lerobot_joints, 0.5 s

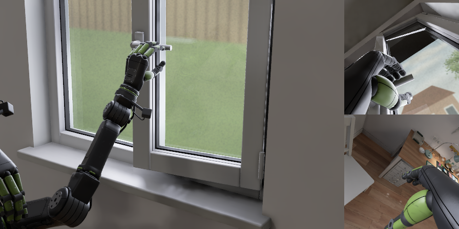R joints 149 5 -103 30 -69 104 -155, 477 -108 1379, 0 0 -100, 100 0 0, 96, tips 15 -12 123, 21 106 124, 4 106 125, -13 107 122, -28 104 102. L joints 113 -7 45 82 12 -11 -122, 370 542 1592, 10 96 28, -5 28 -96, 35, tips 15 -22 125, 21 -72 125, 4 -73 125, -12 -73 122, -27 -75 109. Torso joints 326. Camera 1318 -671 1835, -58 77 -27, 80 60 1
{"right_j1.pos": 149.4, "right_j2.pos": 4.8, "right_j3.pos": -103.4, "right_j4.pos": 30.0, "right_j5.pos": -69.0, "right_j6.pos": 103.7, "right_j7.pos": -154.8, "right_grip.pos": 100, "right_thumb_x.pos": 14.9, "right_thumb_y.pos": -12.0, "right_thumb_z.pos": 123.1, "right_index_x.pos": 21.1, "right_index_y.pos": 105.6, "right_index_z.pos": 124.2, "right_middle_x.pos": 3.9, "right_middle_y.pos": 106.3, "right_middle_z.pos": 125.3, "right_ring_x.pos": -12.6, "right_ring_y.pos": 106.7, "right_ring_z.pos": 121.6, "right_little_x.pos": -28.2, "right_little_y.pos": 104.3, "right_little_z.pos": 102.2, "left_j1.pos": 112.7, "left_j2.pos": -7.1, "left_j3.pos": 44.9, "left_j4.pos": 81.7, "left_j5.pos": 11.5, "left_j6.pos": -11.3, "left_j7.pos": -121.5, "left_grip.pos": 37, "left_thumb_x.pos": 14.8, "left_thumb_y.pos": -21.9, "left_thumb_z.pos": 124.6, "left_index_x.pos": 21.0, "left_index_y.pos": -72.0, "left_index_z.pos": 125.2, "left_middle_x.pos": 4.2, "left_middle_y.pos": -72.6, "left_middle_z.pos": 125.2, "left_ring_x.pos": -12.4, "left_ring_y.pos": -73.3, "left_ring_z.pos": 122.1, "left_little_x.pos": -27.2, "left_little_y.pos": -74.7, "left_little_z.pos": 109.3, "t1.pos": 326.4}

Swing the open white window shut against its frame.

{"right_j1.pos": 149.4, "right_j2.pos": 5.1, "right_j3.pos": -103.4, "right_j4.pos": 30.6, "right_j5.pos": -69.0, "right_j6.pos": 103.6, "right_j7.pos": -154.5, "right_grip.pos": 100, "right_thumb_x.pos": 14.9, "right_thumb_y.pos": -12.0, "right_thumb_z.pos": 123.1, "right_index_x.pos": 21.1, "right_index_y.pos": 105.6, "right_index_z.pos": 124.3, "right_middle_x.pos": 3.9, "right_middle_y.pos": 106.3, "right_middle_z.pos": 125.3, "right_ring_x.pos": -12.6, "right_ring_y.pos": 106.7, "right_ring_z.pos": 121.6, "right_little_x.pos": -28.2, "right_little_y.pos": 104.3, "right_little_z.pos": 102.2, "left_j1.pos": 116.8, "left_j2.pos": -4.6, "left_j3.pos": 48.2, "left_j4.pos": 81.1, "left_j5.pos": 3.9, "left_j6.pos": -16.9, "left_j7.pos": -110.9, "left_grip.pos": 36, "left_thumb_x.pos": 15.4, "left_thumb_y.pos": -22.0, "left_thumb_z.pos": 124.2, "left_index_x.pos": 21.0, "left_index_y.pos": -72.0, "left_index_z.pos": 125.2, "left_middle_x.pos": 3.2, "left_middle_y.pos": -70.6, "left_middle_z.pos": 125.2, "left_ring_x.pos": -12.4, "left_ring_y.pos": -70.4, "left_ring_z.pos": 120.9, "left_little_x.pos": -27.1, "left_little_y.pos": -74.6, "left_little_z.pos": 109.3, "t1.pos": 327.3}
